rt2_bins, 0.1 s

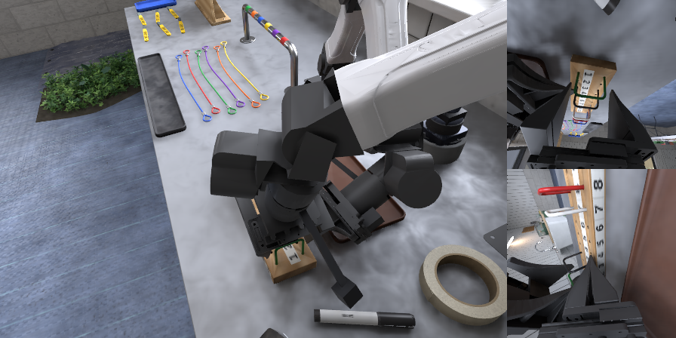R 362 49 878, 87 1 -49, -49 -9 -87, 0. L 405 105 904, 0 -39 -92, 100 -4 2, 66. Camera 523 352 1340, -22 -68 -70, -92 39 -9

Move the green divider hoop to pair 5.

0 128 128 128 128 128 128 255 129 127 125 128 127 128 32
